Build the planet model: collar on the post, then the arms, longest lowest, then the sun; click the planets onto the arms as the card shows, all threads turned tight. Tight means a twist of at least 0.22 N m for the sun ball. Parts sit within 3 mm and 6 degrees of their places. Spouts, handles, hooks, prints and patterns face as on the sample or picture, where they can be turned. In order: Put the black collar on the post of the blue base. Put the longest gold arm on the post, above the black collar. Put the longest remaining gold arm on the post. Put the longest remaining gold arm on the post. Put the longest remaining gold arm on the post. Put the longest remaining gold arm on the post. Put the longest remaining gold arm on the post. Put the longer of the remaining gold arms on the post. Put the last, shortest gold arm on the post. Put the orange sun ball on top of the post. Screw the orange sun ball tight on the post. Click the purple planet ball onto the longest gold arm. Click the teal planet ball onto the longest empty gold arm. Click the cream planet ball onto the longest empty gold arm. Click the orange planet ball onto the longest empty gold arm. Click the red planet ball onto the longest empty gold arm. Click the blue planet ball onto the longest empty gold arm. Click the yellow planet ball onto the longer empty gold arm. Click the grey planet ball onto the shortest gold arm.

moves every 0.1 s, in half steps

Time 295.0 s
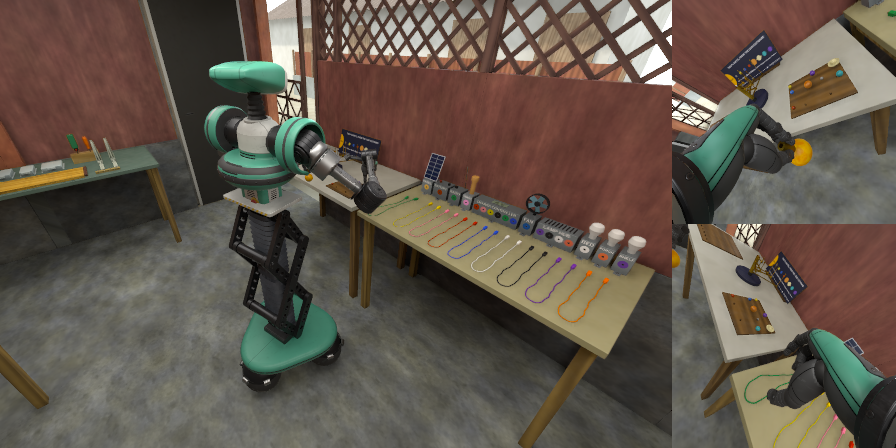C532 R538655617502598521514479597041t515509624i515585625m506543575r490540566l479539559e529626500 L457669674506600507440509420005t514466624i524448626m505444626r490457556l478458550e378650599

B522551501
B524554501
B525557501
B527560501
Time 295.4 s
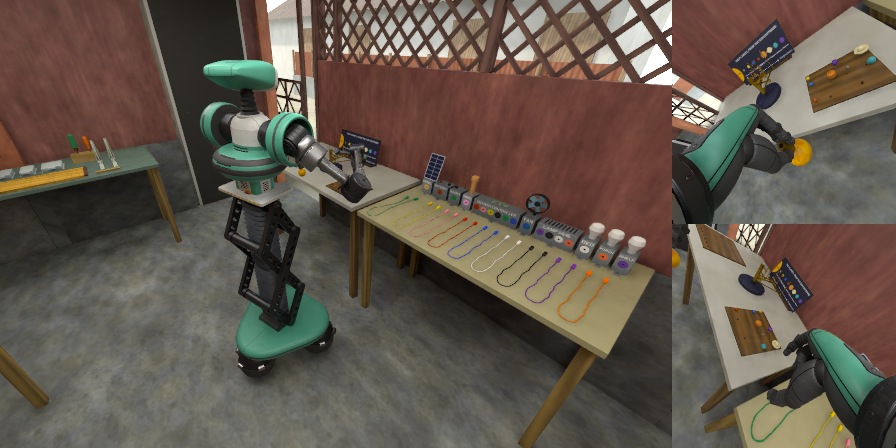C532 R525655638502598521513479597041t515509624i515585625m506543575r490540566l479539559e517626521 L444669695506600507440509420005t514466624i524448626m505444625r490457556l478458550e366650620

B528563501
B529565501
B529567502
B530569502
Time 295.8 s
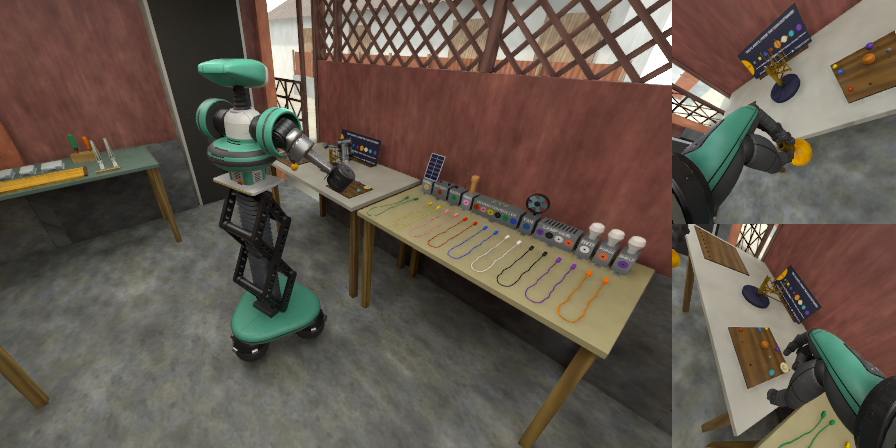C532 R510655664502598521513479597041t515509624i515585625m506543575r490540566l479539559e503626547 L429669721506600507441509420005t514466624i524448626m505444625r490457556l478458550e351650645

B531571502
B532571501
B532572501
B532572501
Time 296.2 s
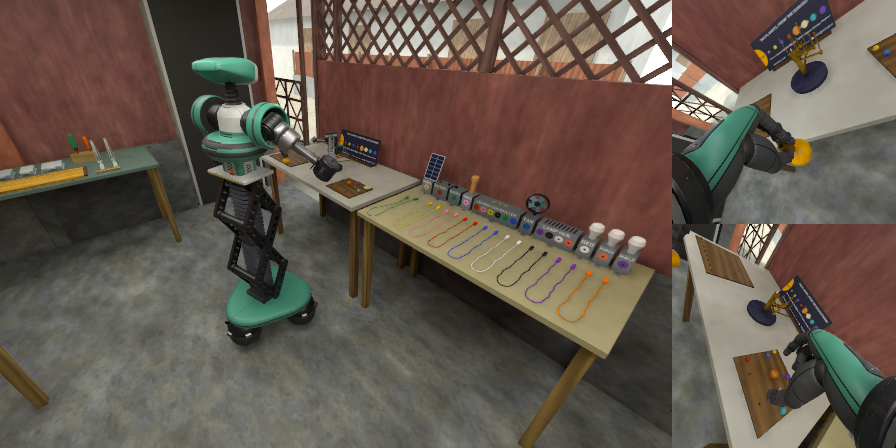C532 R495655689502598521513479597041t515509624i515585625m506543575r490540566l479539559e487626575 L414669745506600507441509420005t514466624i524448626m505444625r490457556l478458550e334650672

B532572502
B532571502
B531570502
B530569501
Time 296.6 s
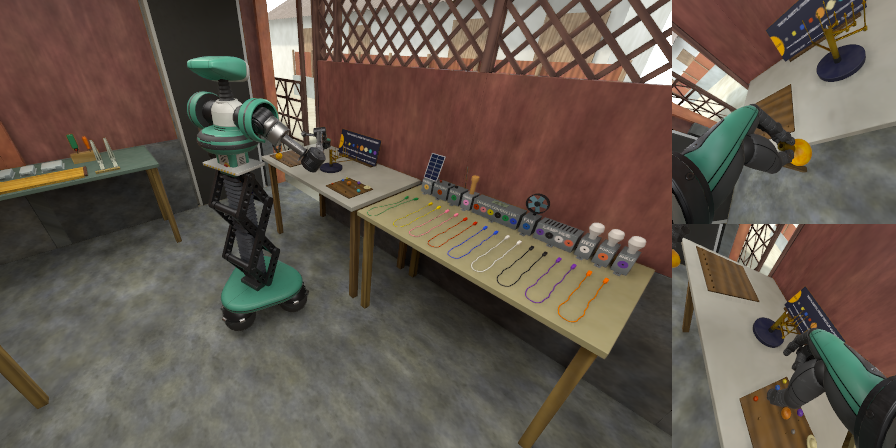C532 R476655721502598521512479597041t515509624i515585625m506543575r490540566l479539559e470626603 L395669777506600507441509419005t514466624i524448626m505444625r490457556l478458550e318650700

Li498508497 B530568501
B529566501
B528564501
B527561501
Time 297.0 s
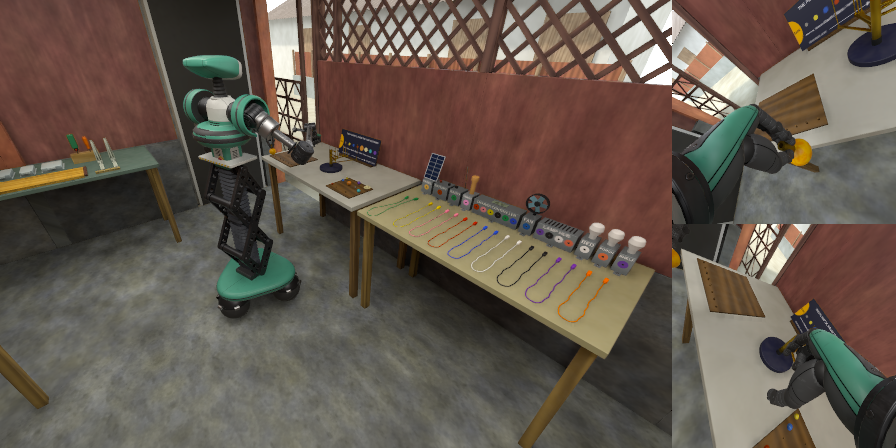C532 R460655747502598521512479597041t515509624i515585625m506543575r490540566l479539559e455626629 L379669802506600507442509419005t514466624i525448626m505444625r490457556l478458550e302650725

B526558501
B525555502
B523552502
B521548501
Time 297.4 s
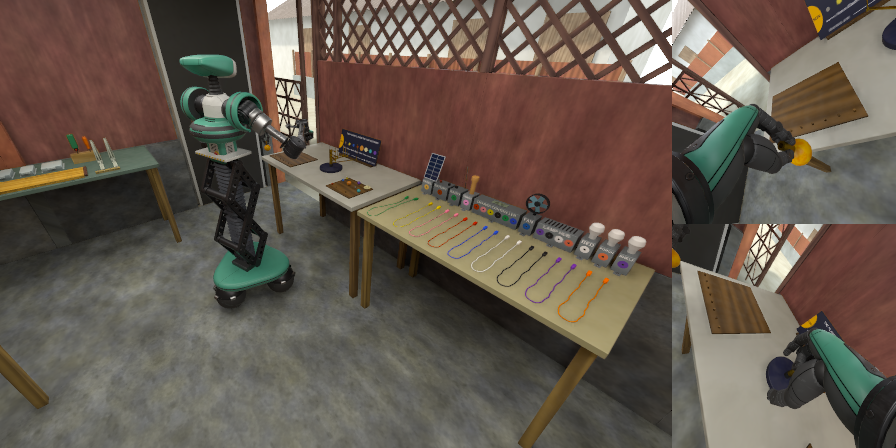C532 R447655769502598521511479597041t515509624i515585625m506543575r490540566l479539559e442626651 L365669824506600507442509419005t514466624i525449626m505444625r490457556l478458550e288650747

B519544500
B518540501
B516536501
B514531501
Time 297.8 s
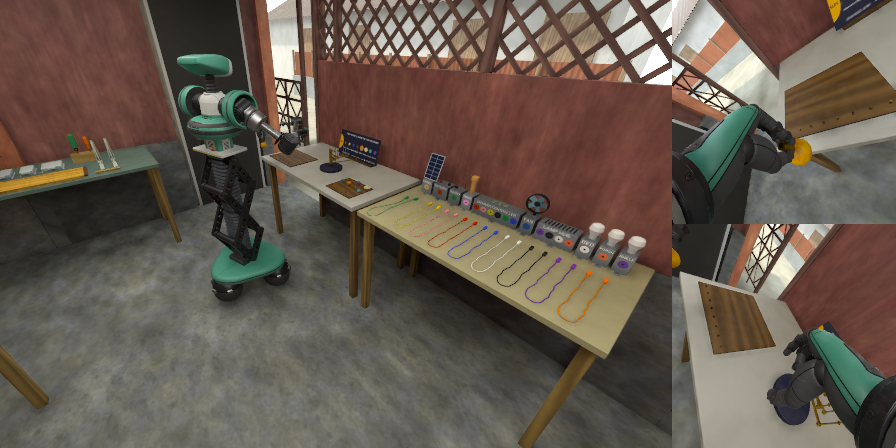C532 R437655785502598521511479597041t515509624i515585625m506543575r490540566l479539559e432626667 L355669840506600507442509419005t514466624i525449626m505444625r490457556l478458550e279650762

B512526500
B509521500
B507516500
B505512501
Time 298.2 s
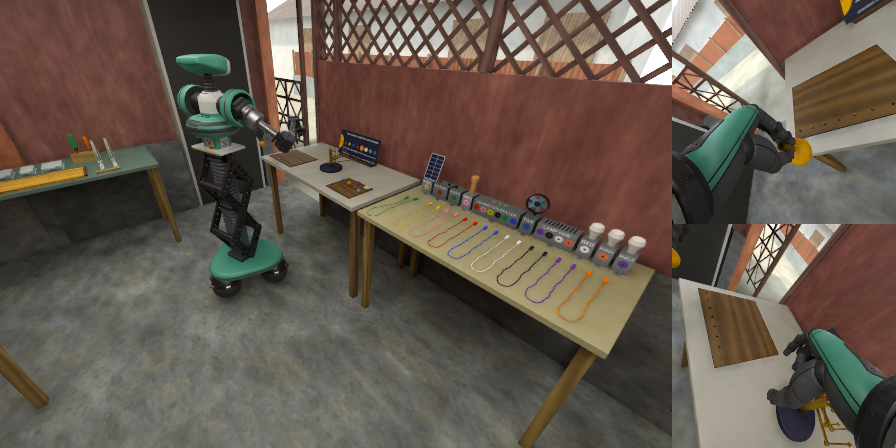C532 R432655794502598520511480597041t515509624i515585625m506543575r490540566l479539559e427626676 L349669849506600507442509419005t514466624i525449626m505444625r490457556l478458550e273650771

B503507501
hold
hold
hold
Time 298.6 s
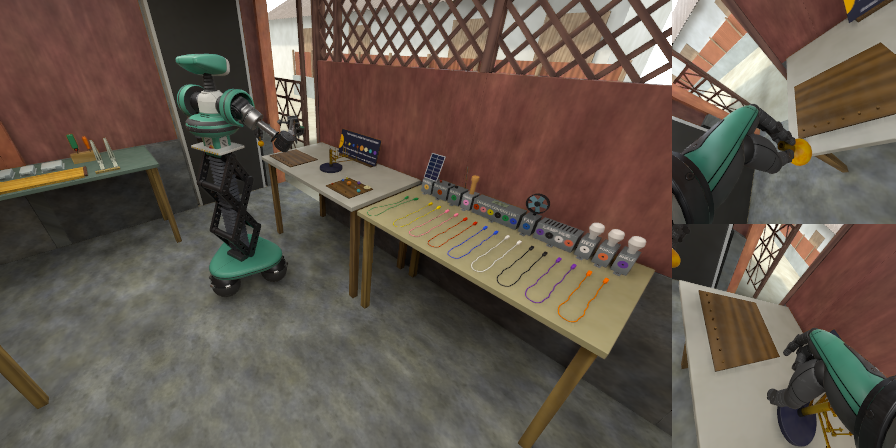C532 R430655795502598521511479597041t515509624i515585625m506543575r490540566l479539559e426626678 L348669850506600507442509419005t514466624i525449626m505444625r490457556l478458550e272650773

B501500500
B506498499
B513495498
B520492497
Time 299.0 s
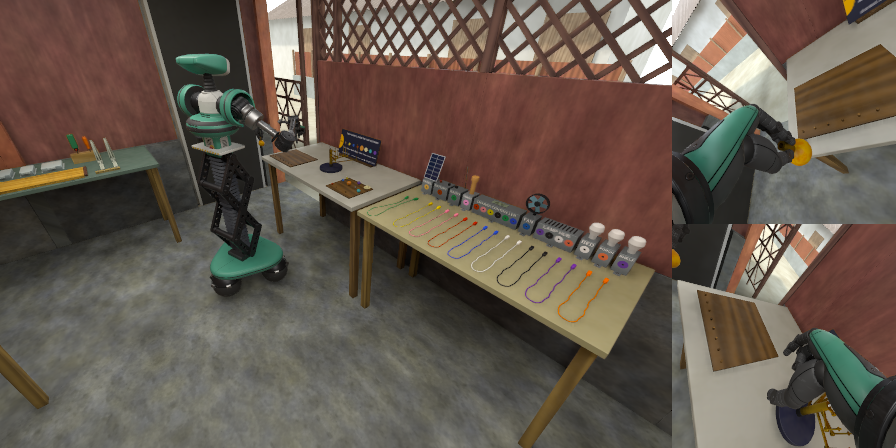C532 R431655795502598521511479597041t515509624i515585625m506543575r490540566l479539559e428626679 L349669850506600507442509419005t514466624i525449626m505444625r490457556l478458550e274650774

B526489497
B531487496
Li497509496 B536485495
B539483494
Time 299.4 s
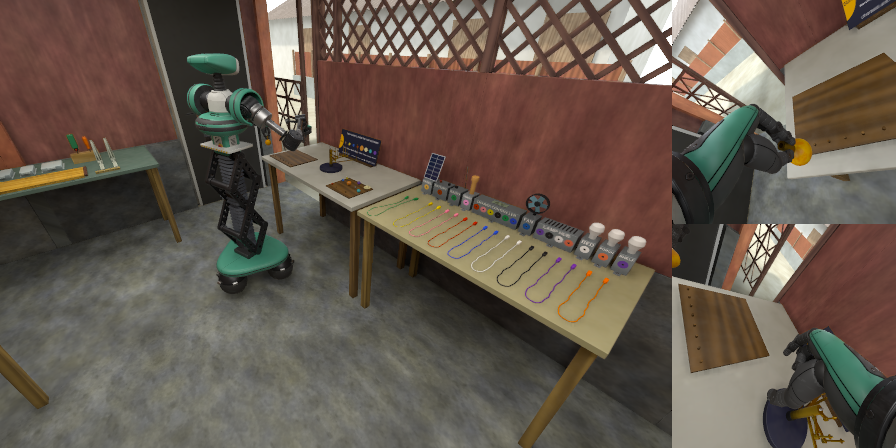C532 R443655801502598521512479597041t515509624i515585625m506543575r490540566l479539559e438626685 L361669857506600507441509420005t514466624i525449626m505444625r490457556l478458550e286651782

B542482494
B542482495
B542483495
B540484494
